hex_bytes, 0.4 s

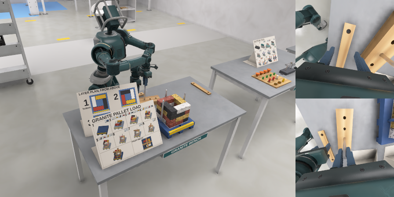R 22 841 1460, 1 100 0, 53 -1 -85, 12. L -56 970 1562, 1 100 0, 54 -1 -84, 62. Base. Camera 1034, 3 56 83, 100 -5 0

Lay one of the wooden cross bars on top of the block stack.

800800800800800800FFF7E180781A8008008006F8800800800
